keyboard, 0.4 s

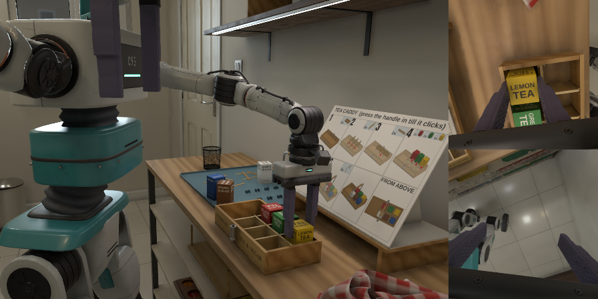R -115 15 455, 0 100 0, -11 0 -99, 128. L 179 357 764, 0 100 0, -93 0 -38, 46. Base. Camera 432, 0 21 98, 100 -1 0

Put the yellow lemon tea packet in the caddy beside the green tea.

L> r1 z15
